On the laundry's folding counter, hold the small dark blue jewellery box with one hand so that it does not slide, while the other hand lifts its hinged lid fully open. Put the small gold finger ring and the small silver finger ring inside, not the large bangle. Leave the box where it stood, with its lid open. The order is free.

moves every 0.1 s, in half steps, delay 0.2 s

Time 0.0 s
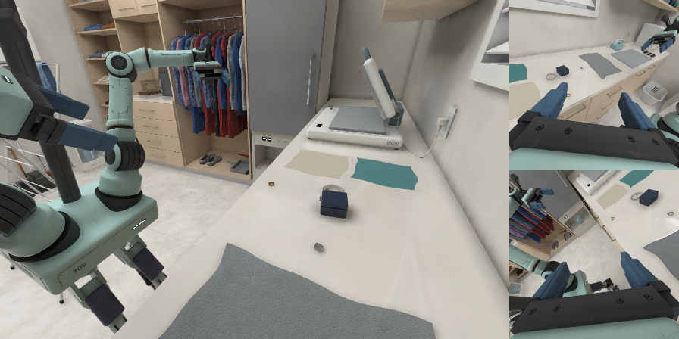C527 R434527342537554575570536439094e344505329 L465523460535535413407499462094e377509479

hold
L516510492501498502500
L543524479503494503500
L573542462506488506500
L597554449509484507500
L607562443510482509500
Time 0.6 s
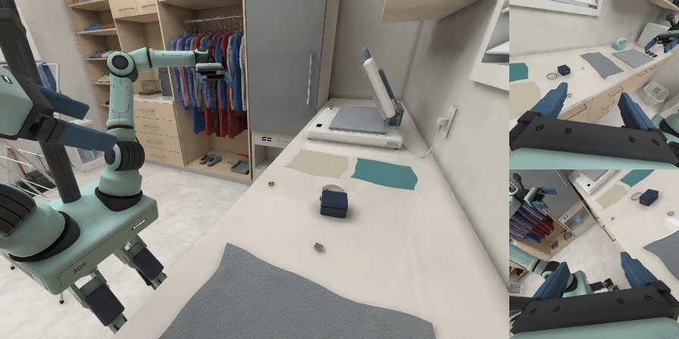C527 R434526342537554575570536439094e344505329 L469525458536536414408498461094e378509478

L613564441510482509500
L613566441510482509500
L615566441510482509500
L615566441510482509500
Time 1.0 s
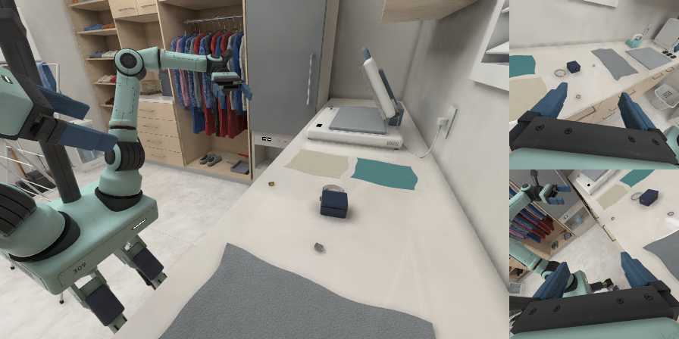C527 R434527342537554575570536439094e344505329 L487535449542543420412496452094e389507473

L615566441510482509500
L615566441510480509500
L615566441510480509500
L614564439510480509500
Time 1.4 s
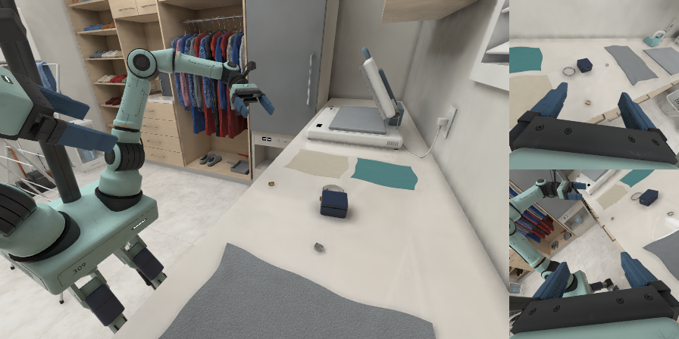C527 R434527342537554575570536439094e344505329 L506546439547550427418494443094e404507464

L614564439510480509500
L608566435510478511500
L602568428513476512500
L587568417515472514500e563540414
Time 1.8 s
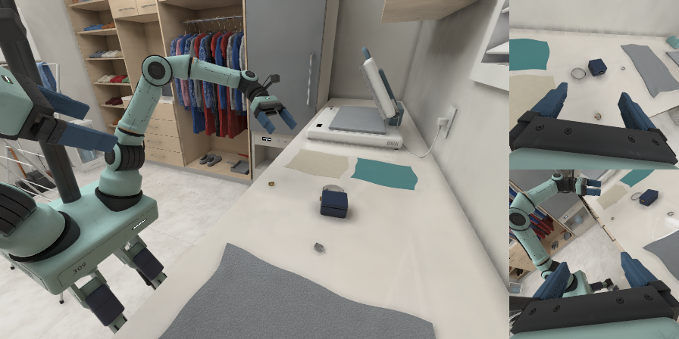C527 R434527342537554575570536439094e344505329 L525557428551557435425492434094e420511454

L571568405519466517500
L549562398519462519500
L527556395520460521500
L510550395520460521500
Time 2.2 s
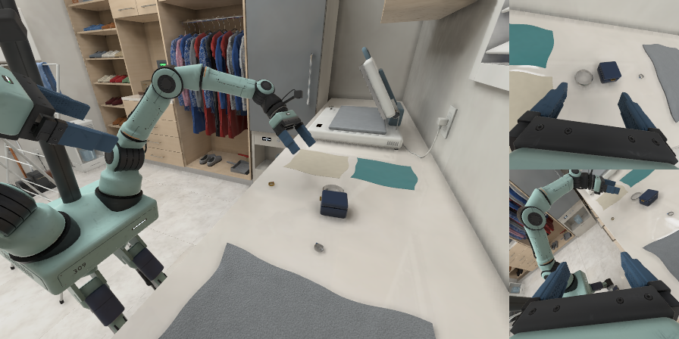C527 R434527342537554575570536439094e344505329 L539569415554567450438492422094e433518440

L498544397522460520500
L492538405520464516500
L491530420517470513500
L493522443512478511500
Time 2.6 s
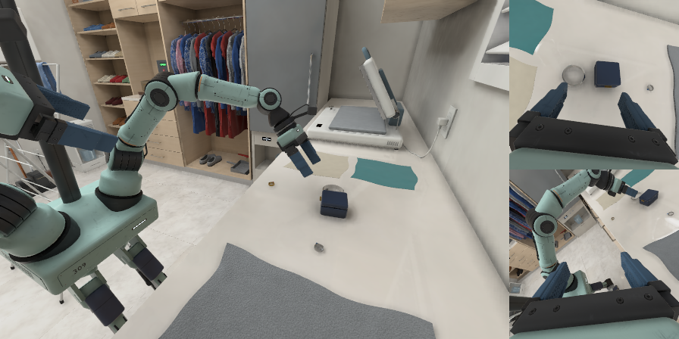C527 R434527342537554575570536439094e344505329 L541578397554579471458496409094e435523421

L497514467
L498508484504494505500
hold
hold
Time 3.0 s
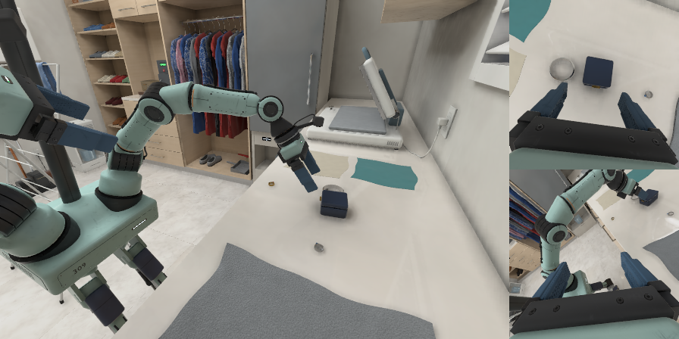C527 R434527342537554575570536439094e344505329 L540582388553583483470500405094e435529407

hold
L502504499
L513522493
L526544484
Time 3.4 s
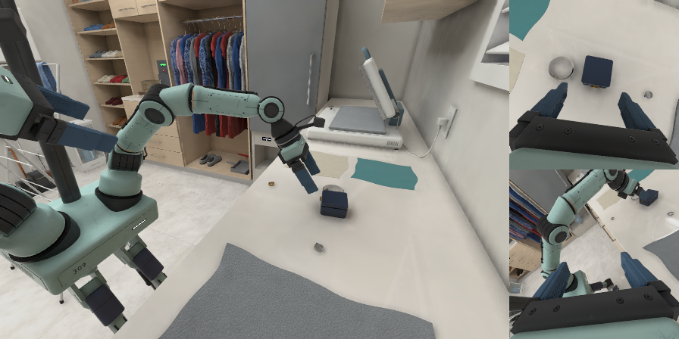C527 R434527342537554575570536439094e344505329 L540582387552584484470500404094e435530406

L536558481
L538562482
L536560487
L532554489
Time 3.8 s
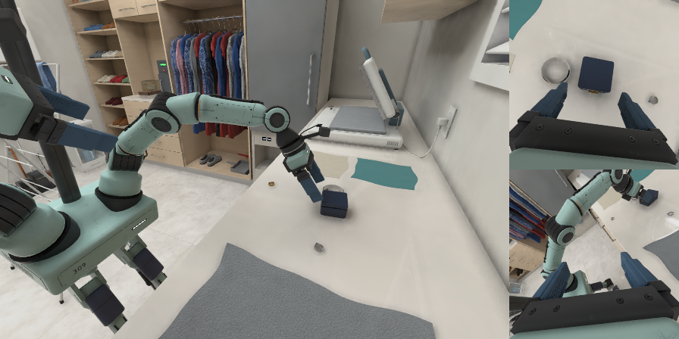C527 R434527342537554575570536439094e344505329 L544589385552584484470500404094e439535405

L523536494
R504504501 L513518495497500499469
R522518509497500499500 L504506499
R546538518496502495500
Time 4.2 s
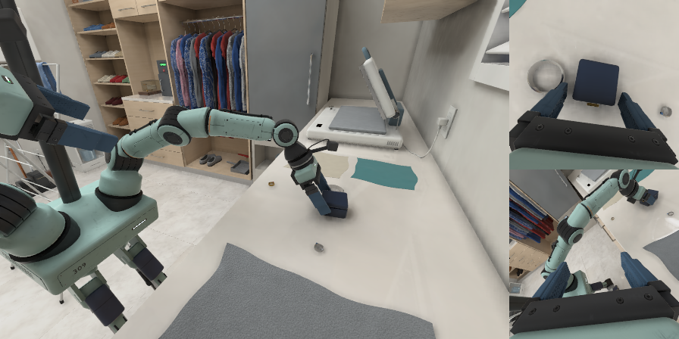C527 R434527342537554575570536439094e344505329 L549597383552584484470500405091e445544405

R571558528493502492500 L500500500500500500500
R588572533492504490500
R595580537490504491500
R599582535490506491500 L500498500500500500490
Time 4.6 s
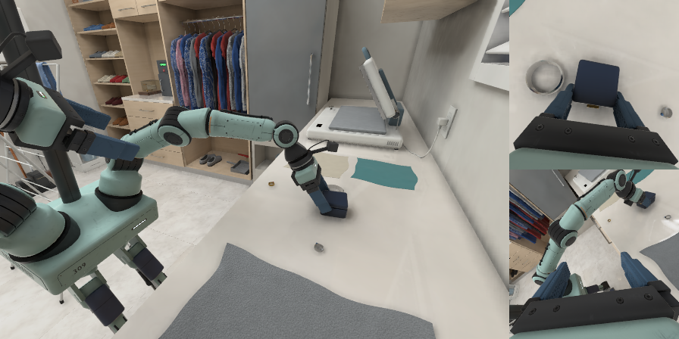C527 R442533345539555573571532438094e348505328 L550597383552584484470500405070e445545405

R600582537490506491500 L500478500
R600582537492504490500 L496460501500502500500
R600582537492504490500 L481454507500512500500
R600582537490504489500 L461466509500526500500
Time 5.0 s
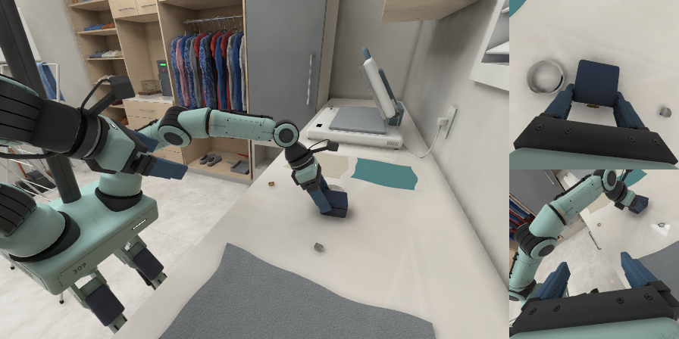C527 R459547351544557569571525434094e358507327 L550596383552584484470500404070e445545405

R602582537490506489500 L443482513500536500500
R600582537490506489500 L431492516500544500500
R602582536492506488500 L426498518500546500500
R602582537492506490500 L424500518500548500500
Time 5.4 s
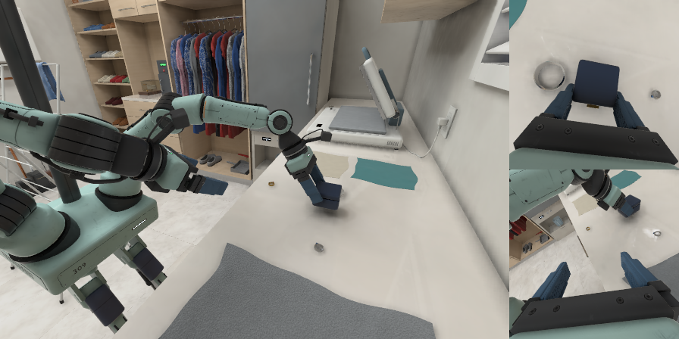C527 R476561358549558565571517432094e372512327 L543590385549584476457500410070e441536408

R602582536492504488500 L428502517500546500500
R600582537490504489500 L436508516501542502500
R600582537490504489500 L455522511501530502500
R599580535490506491500 L475536507
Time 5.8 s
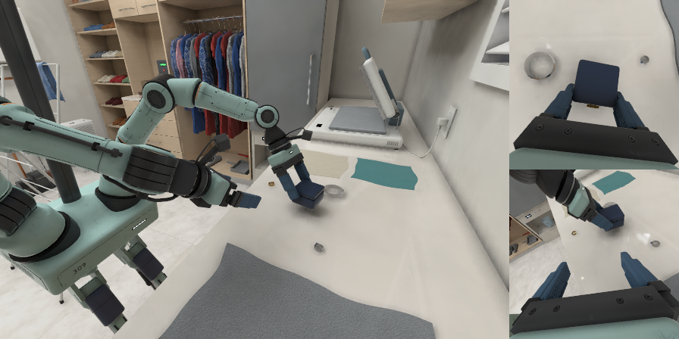C527 R493575364554558561570510429094e387519329 L531591388541584464434500425070e435524418

R589572530492506490500 L489538504
R574558525 L496530501
R548536515495504493500 L498518501
hold
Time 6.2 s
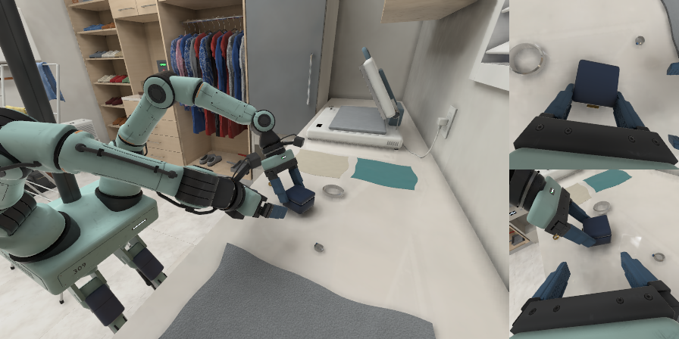C527 R508588370558558557569502427094e401530333 L526596389537584460427500432070e434522422

hold
R502500499500500500500 L500500500500500500500
hold
hold
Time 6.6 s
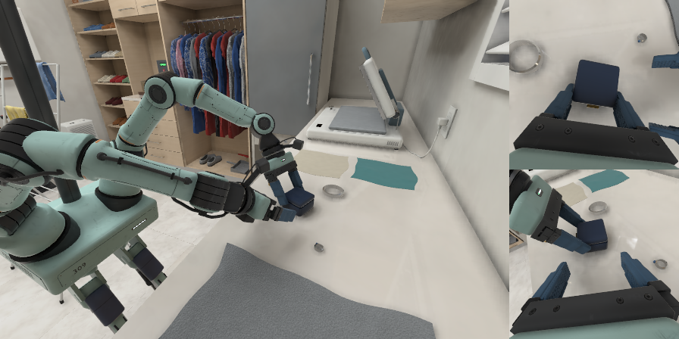C527 R513591371560557555568500427094e406535336 L526597389537584460427500432070e435522422

hold
L500502500500500500520
hold
hold
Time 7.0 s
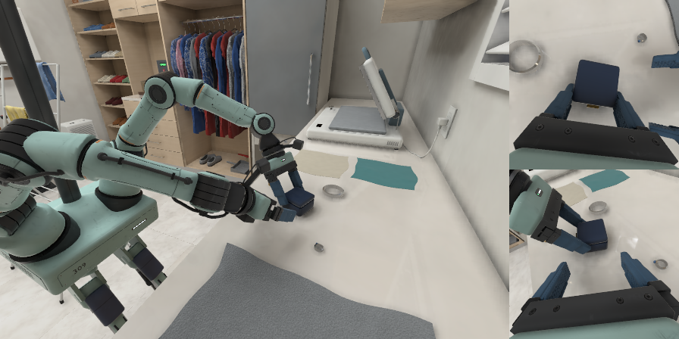C527 R513591371560558556568500427094e406535336 L526597389537584460427500432072e435522422

L500500500
L494488506e491492499
L484468516
L469458534494500496500
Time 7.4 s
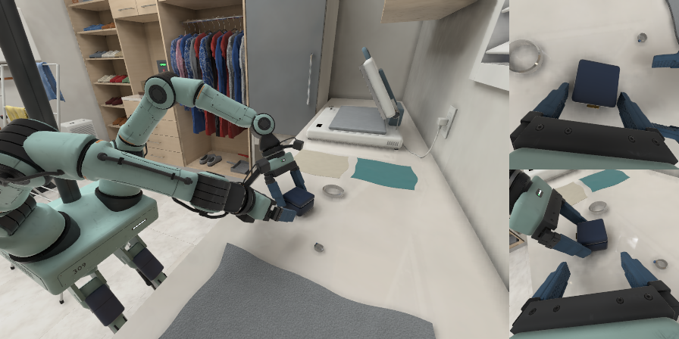C527 R513591371560558556568500427094e406535336 L526598389537584460427500432090e435522422

L451468555488500489500
L442486565484500484500
L446500557484500484500
L459506542487500488500
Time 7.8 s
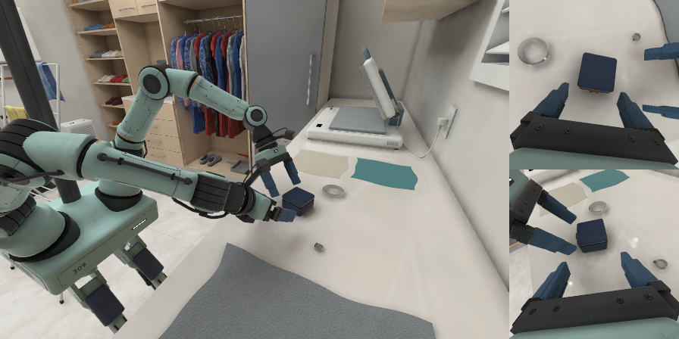C527 R513591371560557556568500427094e406535336 L521592396540581457427500432090e430517428

L475506526
hold
L496502506497500499500
L498500501
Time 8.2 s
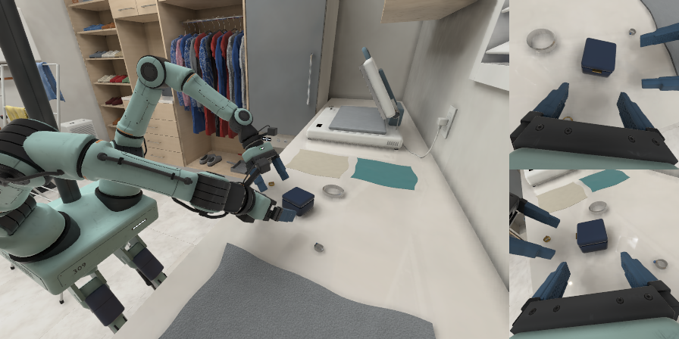C527 R513591371560558556568500427094e406535336 L514592403546575452427500432090e423511441

hold
hold
hold
R518518515 L500500500500500500460
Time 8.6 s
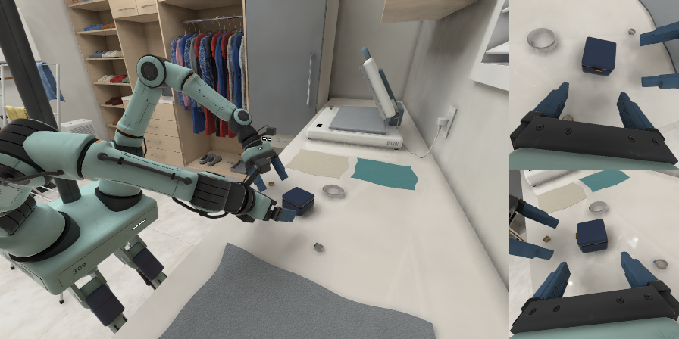C527 R513591371560558556568500427094e406535336 L514593403546574451427500432090e423511442

R534534531 L500500500500500500460
R544544540 L500500500500500500460
R543536538 L502502499500500500460
R537528532 L504506494500500500460
